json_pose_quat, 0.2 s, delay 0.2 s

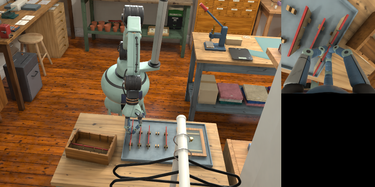R 503 -153 54, 25 -10 -96, -39 -92 0, 0, tips 0 -9 146, 6 5 145, -4 5 145. Base. Camera 1487 -476 988, -77 29 -56, 33 94 3
{"arm": {"position": [0.503, -0.153, 0.054], "rotation": [0.025, 0.971, -0.197, 0.132], "gripper": 0.000, "thumb": [0.000, -0.009, 0.146], "index": [0.006, 0.005, 0.145], "middle": [-0.004, 0.005, 0.145]}, "base": [0.000, 0.000, 0.000]}

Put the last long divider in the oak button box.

{"arm": {"position": [0.504, -0.178, 0.112], "rotation": [0.008, 0.987, -0.088, 0.135], "gripper": 0.038, "thumb": [0.000, 0.019, 0.126], "index": [-0.026, -0.015, 0.113], "middle": [0.027, -0.016, 0.113]}}
